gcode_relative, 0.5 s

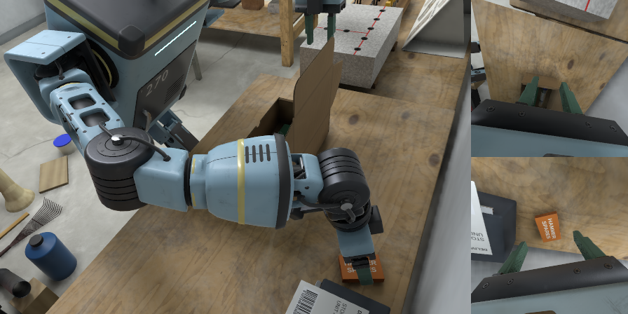R 696 -258 71, 21 12 -97, -44 90 1, 90. L 460 207 214, 7 -10 -99, 100 -3 7, 43. Base. Camera 726 -612 658, -42 58 -70, 87 47 -14

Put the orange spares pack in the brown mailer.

T1 G91 G1 X2.3 Y1.1 Z-4.4 A-0.1 B-0.1 C-0.1 S90.4
